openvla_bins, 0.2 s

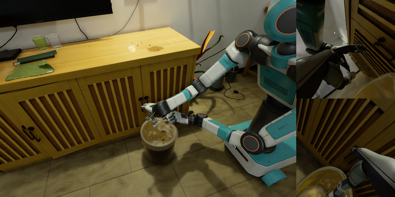R 9 121 996, -1 68 73, -49 -64 59, 93, tips 13 -7 124, 26 135 98, 4 144 103, -17 137 98, -37 118 85. L 114 141 979, -82 43 38, 57 63 52, 1, tips 15 -30 122, 21 -63 123, 6 -29 83, -8 -26 77, -19 -29 75. Camera 1120, -6 -77 -64

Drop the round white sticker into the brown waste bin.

128 128 128 128 128 128 255 128 128 128 128 128 128 128 128 128 128 128 128 128 128 128 119 129 130 127 131 116 1 128 128 128 128 128 128 128 128 128 128 128 128 128 128 128
